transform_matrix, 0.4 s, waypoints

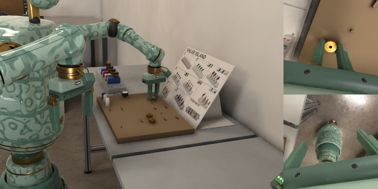R 311 -340 182, 0 0 -100, -50 -86 0, 110. L 520 305 21, 0 0 -100, -81 -59 0, 26. Base. Camera 531 -1057 520, -5 94 -34, 100 6 3
right matrix: 0.864 -0.504 0.002 0.311 -0.504 -0.864 0.002 -0.340 0.001 -0.002 -1.000 0.182; gripper: 0.110
left matrix: 0.593 -0.805 -0.004 0.520 -0.805 -0.593 0.000 0.305 -0.002 0.003 -1.000 0.021; gripper: 0.026
base: 0.000 0.000 0.000

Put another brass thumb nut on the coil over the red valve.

left matrix: 0.595 -0.804 -0.002 0.520 -0.804 -0.595 0.000 0.306 -0.001 0.002 -1.000 0.033; gripper: 0.001
